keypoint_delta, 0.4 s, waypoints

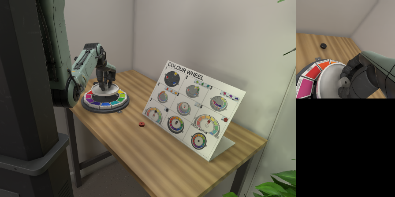R -205 522 1092, 0 100 1, 32 -1 95, 21, tips 20 35 148, 32 74 149, 7 75 149, -14 52 67. Base. Camera 615, 2 47 88, 100 -5 0

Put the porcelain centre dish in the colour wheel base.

R500507500504500515495500487t502523492i498488496m500489495r500500500 B500500500
